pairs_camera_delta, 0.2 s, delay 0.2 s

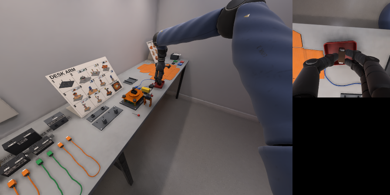R 125 -164 917, 0 78 62, -51 54 -67, 16, tips 0 -18 176, 15 20 178, -15 19 177. Base. Head 3 38. Camera 1283, 0 -78 -62

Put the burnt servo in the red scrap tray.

position x=+1 y=+5 z=+6 rotation rx=+0.1 ry=+0.0 rz=+0.0 grip=-14 thumb thumb_x=+0 thumb_y=+8 thumb_z=-3 index index_x=+0 index_y=-7 index_z=-2 middle middle_x=+0 middle_y=-7 middle_z=-2 | base forward=+0 left=+0 turn_left=+0.0
